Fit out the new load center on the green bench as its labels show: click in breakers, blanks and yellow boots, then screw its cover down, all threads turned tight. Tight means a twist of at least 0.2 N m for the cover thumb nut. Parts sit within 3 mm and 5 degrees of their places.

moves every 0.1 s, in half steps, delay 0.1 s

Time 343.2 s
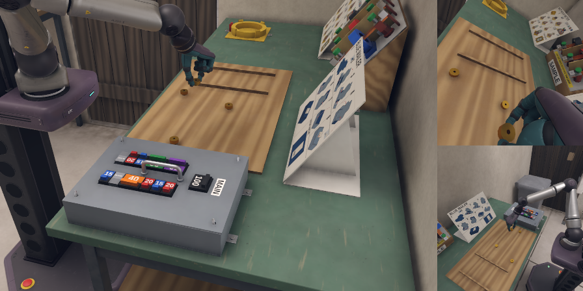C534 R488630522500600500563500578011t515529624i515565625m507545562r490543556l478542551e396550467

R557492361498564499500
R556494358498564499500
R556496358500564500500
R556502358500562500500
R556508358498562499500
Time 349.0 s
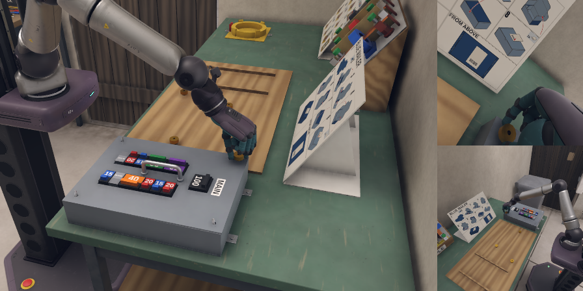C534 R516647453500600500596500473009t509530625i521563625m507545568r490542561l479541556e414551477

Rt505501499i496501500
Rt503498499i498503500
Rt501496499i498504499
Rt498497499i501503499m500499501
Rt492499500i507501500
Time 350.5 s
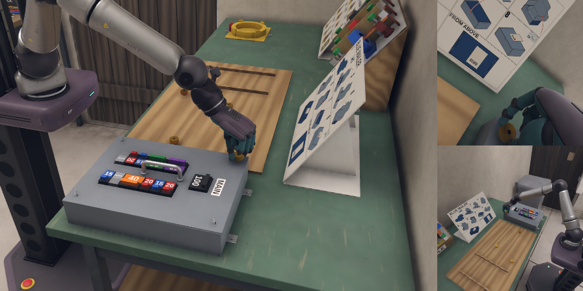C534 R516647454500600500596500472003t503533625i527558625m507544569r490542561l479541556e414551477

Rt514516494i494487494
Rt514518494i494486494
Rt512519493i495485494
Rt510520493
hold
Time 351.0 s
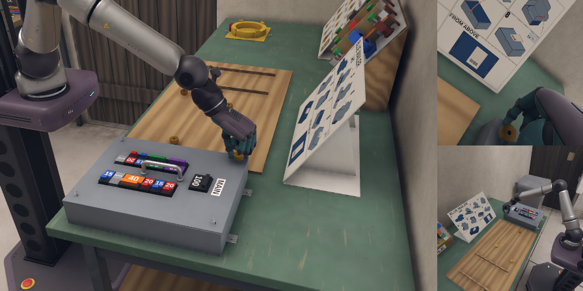C534 R516647454500600500596500473009t514529625i519563625m507544569r490542561l479541556e414551477

Rt499499499i497502500
Rt498496499i498505500
Rt497496500i499505500
Rt493498500i504503500
Rt488502500i511499500
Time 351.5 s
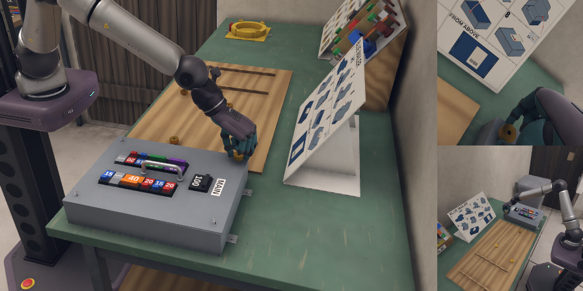C534 R516647454500600500596500472014t516527624i515568625m507544569r490542561l479541556e414551477

Rt484506500i514494500
Rt487508500i512492500
Rt496510500i504491499
Rt508514499i496487497
Rt514517497i491484494
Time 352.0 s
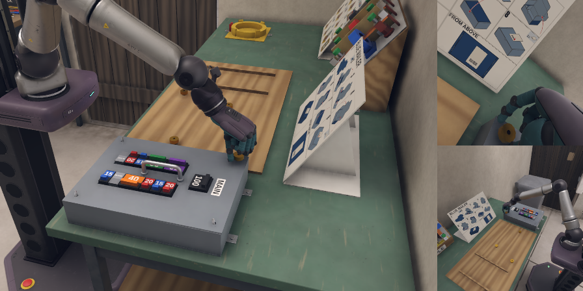C534 R516647453500600500596500472004t498533625i531561625m507544569r490542561l479541556e414551477

Rt516511499i493488496
Rt516510498
Ri494489495
Rt514513496i493488494
Rt514515495
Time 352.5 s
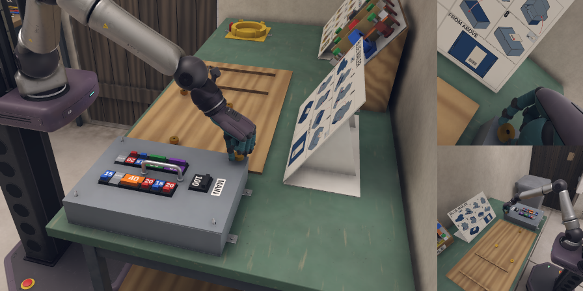C534 R516647453500600500596500472004t505533625i527559625m507544569r490542561l479541556e414551477

Rt513517494i494486494
Rt513518493
Rt512519493i496484494
hold
Rt503500499i497501500
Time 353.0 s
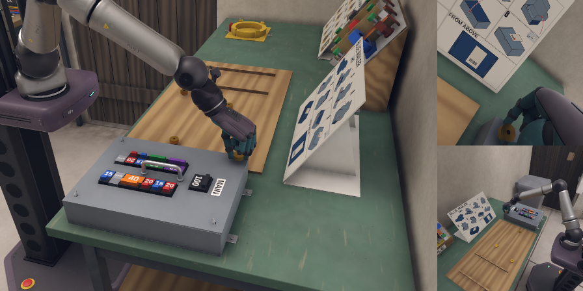C534 R516647453500600500596500473009t512530625i518563625m507544569r490542561l479541556e414551477

Rt501497499i499504500
Rt500496500i499505500
Rt497497500i502504500
Rt491500500i509500500
R498500499t486505500i514496500
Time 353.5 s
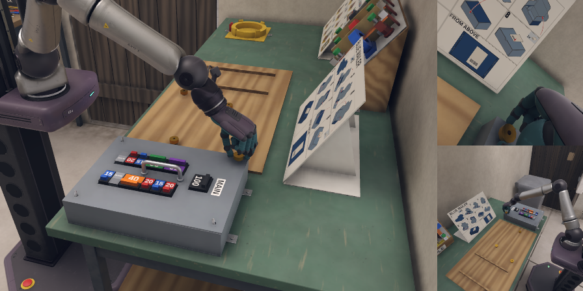C534 R516647454500600500596500473015t515526624i515569625m507544569r490542561l479541556e414551477

Rt485508500i514492500
Rt492509500i507492499
Rt503512499i498489498
Rt512516498i492485495
Rt515517497i492484495
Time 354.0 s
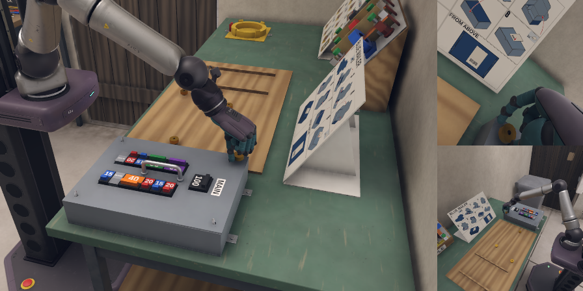C534 R516647453500600500596500472002t499535624i530559625m507544569r490542561l479541556e414551477

Rt515510499i494489496
Rt515511498
Rt516512497i494488495
Rt515514496i493488494
Rt515515494i493487493
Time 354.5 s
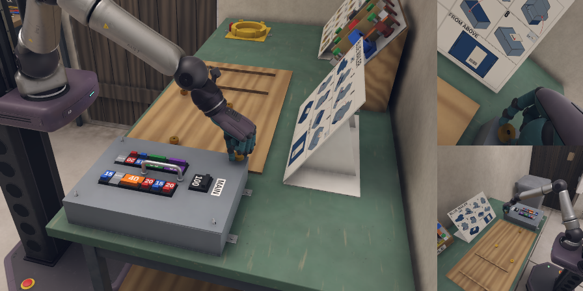C534 R516647453500600500596500472003t504533625i526559625m507544569r490542561l479541556e414551477

Rt515517493
Ri497484494
Rt512520493i498484494
Ri499483494
Rt503499500i497503500
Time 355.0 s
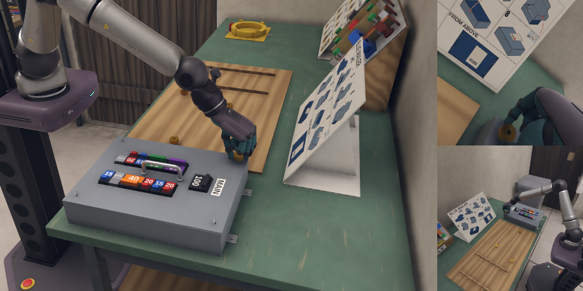C534 R516647453500600500596500473009t512529624i517564625m507544569r490542561l479541556e414551477

Rt502496499i499505500
Rt500496499i501505500
Rt493498500i506502500
Rt487503500i512497500
Rt484507500i514493500
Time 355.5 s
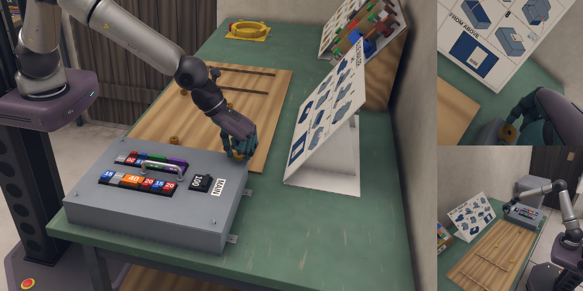C534 R516647454500600500596500473016t514526624i517569625m507544569r490542561l479541556e414551477

Rt489509500i510492500
Rt499511500i502490499
Rt509514499i495486497
Rt514517497i491484494
Rt516511498i493488495
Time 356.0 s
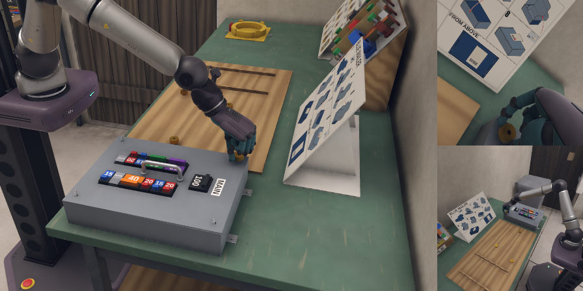C534 R516647453500600500596500472001t500535625i530558625m507544569r490542561l479541556e414551477

hold
Rt516512497i495488495
Rt515514496i493488494
Rt516515495
Rt515516494i493486493
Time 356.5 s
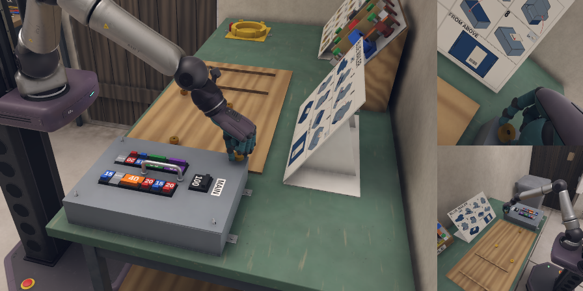C534 R516647453500600500596500472004t504533624i526560625m507544569r490542561l479541556e414551477

Rt514518494
Rt513519493i497483494
Ri499483494
Rt501500499i497501500
Rt499496500i498504500
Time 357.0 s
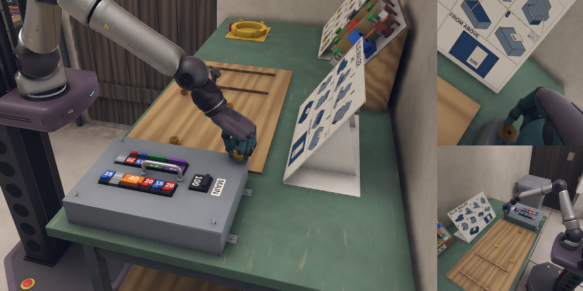C534 R516647454500600500596500473009t517530625i517564625m507544569r490542561l479541556e414551477

Rt498496500i499505500
Rt495498500i504503500
Rt488501500i510499500
Rt484505500i514495500
Rt486508500i513492500
